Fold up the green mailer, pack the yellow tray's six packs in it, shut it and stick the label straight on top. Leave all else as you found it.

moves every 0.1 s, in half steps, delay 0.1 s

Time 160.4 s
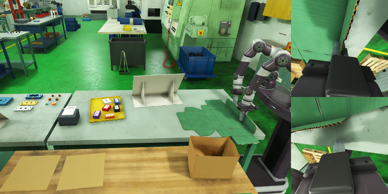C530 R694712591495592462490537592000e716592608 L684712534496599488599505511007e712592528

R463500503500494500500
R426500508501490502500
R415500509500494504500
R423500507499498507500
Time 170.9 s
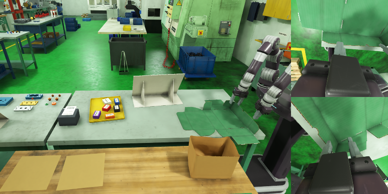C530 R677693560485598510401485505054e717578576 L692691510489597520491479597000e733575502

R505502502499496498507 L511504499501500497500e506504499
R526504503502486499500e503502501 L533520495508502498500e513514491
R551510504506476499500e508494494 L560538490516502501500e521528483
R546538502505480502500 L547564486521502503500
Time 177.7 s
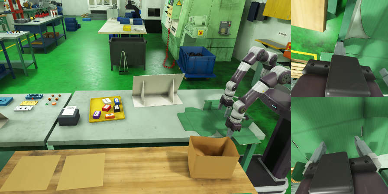C530 R655711555493600499488500599094e697597573 L641712486493600499489500599000e692604494

R506532499500498500500 L516514496
R502522499 L507514501
R503516501 L500516504
L499516507
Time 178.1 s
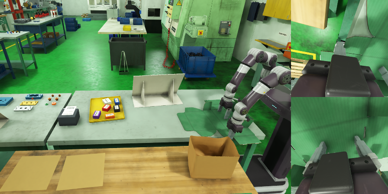C530 R656715554493600499487500599094e695600572 L644715486493600499487500599000e692605494

L497510513
L499502516
R503516501 L499498512
L500496509
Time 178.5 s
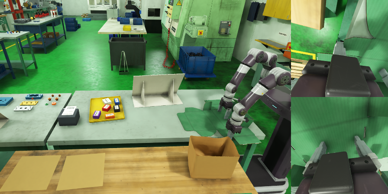C530 R656715554494600499487500599094e695600572 L643717487493600499487500599000e691607495

L500494509
L500490509
L500482509508500503500
L499476512514502506500
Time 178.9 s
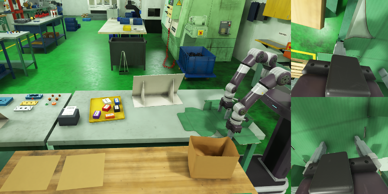C530 R656715554494600499487500599094e695600572 L643716487493600499487501599000e691606495

L500470513522504509500
L500466513530504514500
L498464519534504519500
L498462523534506519500
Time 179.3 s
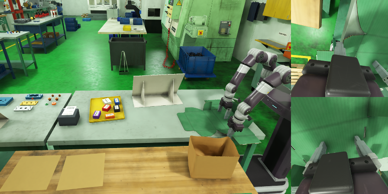C530 R656715554494600499487500599094e695600572 L643711489486598513489485598000e695602491

L496460531525504514500
L495462538514502506500
L495470547
L494480555
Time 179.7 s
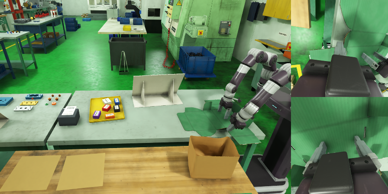C530 R656715554494600499488500599094e695600572 L642703495477592530494467594000e700598489

L494492559
L494502559
L493512557
L494520555500500500500
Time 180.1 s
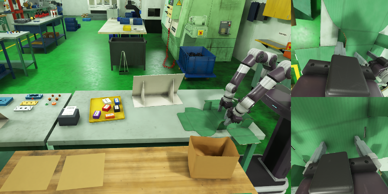C530 R656715554494600499488500599094e695600572 L641701507477592531494467594000e699597496

L497526548490498498500
L498530541479496497500
L498534532469494496500
L499536525464494496500
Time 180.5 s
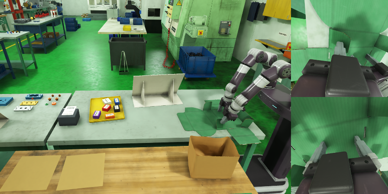C530 R656715554494600499488500599094e695600572 L639706517478595524492474596000e696599504

L499530516467494496500
L500518509472498498500
L498478501482512500500
L498438496488532499500
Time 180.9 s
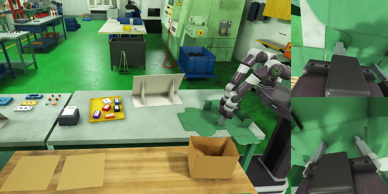C530 R656715554494600499488500599094e695600572 L639712521481598501488497599000e693602514

L499410489487562497500
L501408479484590495520
L503428470481606494500
L503454461481612494540
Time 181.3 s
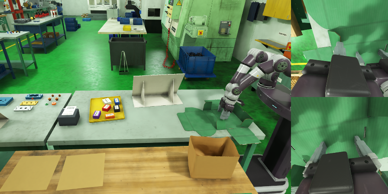C530 R656715554494600499488500599094e695600572 L639697519482598498529507595011e699593513

L504478460484610495540
L504492462484604495540
L502500472487590496534
L501502484489572496500
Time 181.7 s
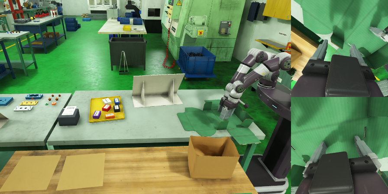C530 R656715554494600499488500599094e695600572 L640691511485599499588514545088e701589508

L501502493495540498500
L501502497497514499500
L502500499
hold
